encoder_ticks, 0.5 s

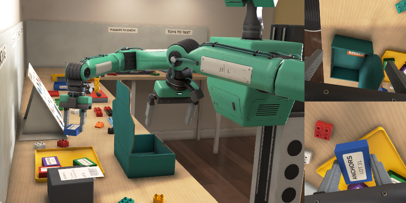R joints 85 32 -89 84 88 -78 -13, 685 -132 90, 8 15 -98, -90 43 -1, 49. L joints 103 73 -92 125 111 -78 -35, 455 271 219, 3 -36 -93, 100 5 1, 110. Torso joints 582. Base. Camera 803 1258 495, -28 -94 -21, -96 28 4
3017,2409,1036,3000,3045,1160,1904,49,3215,2874,1004,3466,3306,1157,1647,110,582,0,0,2048

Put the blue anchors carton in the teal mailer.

3045,2600,1022,3338,2999,1139,2332,44,3217,2873,1005,3464,3309,1154,1646,110,579,0,0,2048
